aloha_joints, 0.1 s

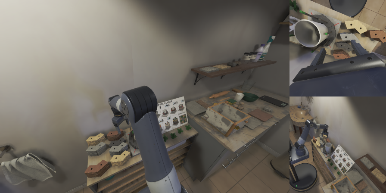R joints -10 38 77 -4 73 -25, 519 65 255, -12 -9 -99, -60 80 0, 85. Torso joints 582. Base. Camera 23 118 829, 77 -34 -54, -40 -92 0
[-0.174, 0.660, 1.342, -0.072, 1.276, -0.441, 0.77, 0.582, 0.000, 0.000, 0.000]

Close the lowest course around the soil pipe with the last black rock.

[-0.229, 0.670, 1.329, -0.089, 1.216, -0.824, 0.77, 0.582, 0.000, 0.000, 0.000]
